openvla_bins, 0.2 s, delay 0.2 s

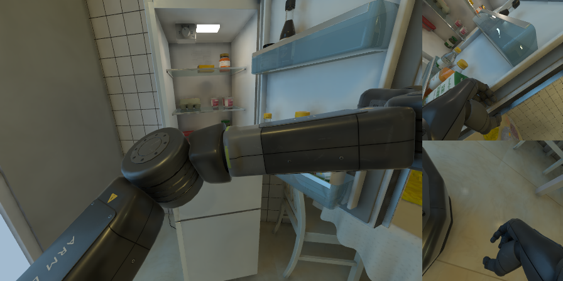R 403 1023 168, -8 99 -11, 31 13 94, 20, tips 15 23 124, 15 71 125, 6 43 74, -10 40 66, -22 39 59. L 377 -78 276, 97 -12 22, 25 28 -93, 26, tips 15 -26 124, 22 -67 125, 4 -67 125, -12 -68 122, -28 -70 109. Base. Head 19 9. Camera 1314, -5 -95 -30

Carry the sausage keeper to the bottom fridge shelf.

128 128 128 128 128 128 52 128 128 128 128 128 128 128 128 128 128 128 128 128 128 128 128 128 128 128 128 128 70 128 128 128 128 128 128 128 128 128 128 128 128 128 128 128 128 128 128 128 128
